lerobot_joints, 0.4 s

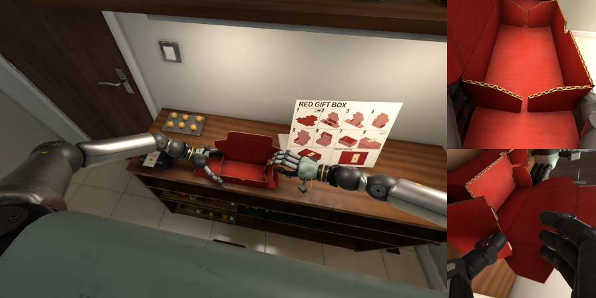R joints 62 67 -102 109 -4 19 54, 491 -133 125, 30 86 -41, 13 39 91, 37, tips 0 -27 144, 23 28 147, 0 28 146, -23 28 146. L joints 48 48 -84 84 -28 34 121, 492 85 32, 2 -90 -43, -100 -2 -1, 116, tips 0 73 145, 23 -62 149, 0 -61 147, -23 -61 147. Torso joints 841. Base. Head 11 55. Camera 125 13 707, 56 11 -82, 19 -98 0
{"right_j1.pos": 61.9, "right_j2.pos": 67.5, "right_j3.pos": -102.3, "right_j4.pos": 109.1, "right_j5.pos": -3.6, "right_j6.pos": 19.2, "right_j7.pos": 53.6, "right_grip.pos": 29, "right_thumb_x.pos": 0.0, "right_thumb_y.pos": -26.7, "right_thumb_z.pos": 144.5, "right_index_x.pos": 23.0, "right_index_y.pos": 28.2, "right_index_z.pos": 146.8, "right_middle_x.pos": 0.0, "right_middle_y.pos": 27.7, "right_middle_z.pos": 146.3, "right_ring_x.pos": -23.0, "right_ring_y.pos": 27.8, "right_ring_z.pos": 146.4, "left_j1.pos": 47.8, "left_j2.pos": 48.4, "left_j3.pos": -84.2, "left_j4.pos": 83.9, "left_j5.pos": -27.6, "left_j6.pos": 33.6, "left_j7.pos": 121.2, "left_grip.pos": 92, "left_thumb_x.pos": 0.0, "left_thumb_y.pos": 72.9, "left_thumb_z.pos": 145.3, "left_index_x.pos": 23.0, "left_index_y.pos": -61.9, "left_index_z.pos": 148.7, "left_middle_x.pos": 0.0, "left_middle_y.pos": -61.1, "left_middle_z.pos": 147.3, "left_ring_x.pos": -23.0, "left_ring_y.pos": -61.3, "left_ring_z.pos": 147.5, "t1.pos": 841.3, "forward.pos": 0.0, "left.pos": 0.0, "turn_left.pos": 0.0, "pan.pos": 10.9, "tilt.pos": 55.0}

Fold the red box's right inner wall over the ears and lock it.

{"right_j1.pos": 58.5, "right_j2.pos": 60.8, "right_j3.pos": -101.2, "right_j4.pos": 109.0, "right_j5.pos": -0.7, "right_j6.pos": 13.0, "right_j7.pos": 53.4, "right_grip.pos": 31, "right_thumb_x.pos": 0.0, "right_thumb_y.pos": -28.2, "right_thumb_z.pos": 144.5, "right_index_x.pos": 23.0, "right_index_y.pos": 28.4, "right_index_z.pos": 146.6, "right_middle_x.pos": 0.0, "right_middle_y.pos": 27.8, "right_middle_z.pos": 146.2, "right_ring_x.pos": -23.0, "right_ring_y.pos": 27.9, "right_ring_z.pos": 146.3, "left_j1.pos": 47.8, "left_j2.pos": 48.1, "left_j3.pos": -84.2, "left_j4.pos": 83.7, "left_j5.pos": -27.8, "left_j6.pos": 33.7, "left_j7.pos": 121.6, "left_grip.pos": 80, "left_thumb_x.pos": 0.0, "left_thumb_y.pos": 60.4, "left_thumb_z.pos": 149.1, "left_index_x.pos": 23.0, "left_index_y.pos": -59.1, "left_index_z.pos": 149.4, "left_middle_x.pos": 0.0, "left_middle_y.pos": -51.5, "left_middle_z.pos": 148.6, "left_ring_x.pos": -23.0, "left_ring_y.pos": -50.5, "left_ring_z.pos": 149.2, "t1.pos": 841.2, "forward.pos": 0.1, "left.pos": -0.1, "turn_left.pos": 0.0, "pan.pos": 10.8, "tilt.pos": 54.8}
